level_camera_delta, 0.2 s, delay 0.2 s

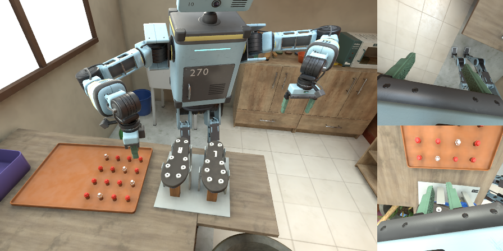R -193 560 546, -1 100 1, -21 -1 98, 26. L 489 520 779, 0 100 1, -100 0 0, 100. Base. Camera 768, 1 62 78, 100 -1 0

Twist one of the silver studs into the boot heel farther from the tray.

R496515499501469500500 L500500500
